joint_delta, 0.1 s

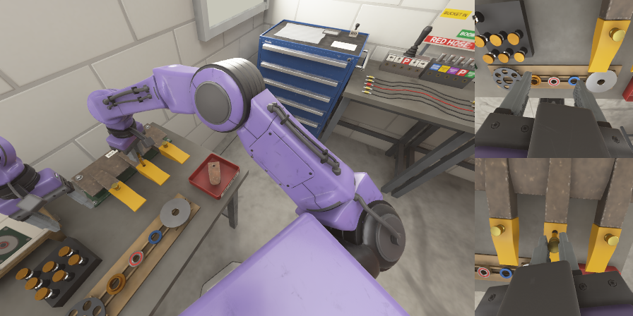R joints 126 -13 28 61 3 -65 12, 611 27 967, 15 12 -98, 62 -78 0, 18. L joints 88 50 103 102 -32 -133 114, 477 209 1001, -14 -3 -99, 21 -98 0, 68. Torso joints 723. Base. Camera 111 -43 1431, 50 -35 -79, -57 -82 0

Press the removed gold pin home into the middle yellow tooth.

R483495493496494512496482 B500500500
